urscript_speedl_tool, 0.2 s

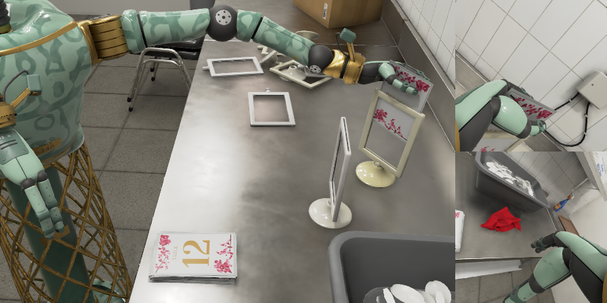R -253 424 430, 0 100 0, 65 0 -76, 81, tips 13 -10 103, 18 89 104, 3 90 105. L 364 417 745, 51 9 -85, -85 -10 -52, 22, tips 13 -22 105, 18 -57 105, 4 -56 105. Camera 663, 0 61 79, 100 0 0

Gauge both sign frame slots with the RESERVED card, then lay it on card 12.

speedl(in_tool([0.000, 0.000, 0.000, 0.00, 0.00, 0.00]), a=5) # right
rq_move(0) # right
set_thumb([0.000, 0.000, 0.000]) # right
set_index([0.000, 0.000, 0.000]) # right
set_middle([0.000, 0.000, 0.000]) # right
speedl(in_tool([0.017, 0.002, 0.001, -0.01, 0.17, -0.01]), a=5) # left
rq_move(185) # left
set_thumb([0.000, 0.000, 0.000]) # left
set_index([0.000, 0.000, 0.000]) # left
set_middle([0.000, 0.000, 0.000]) # left
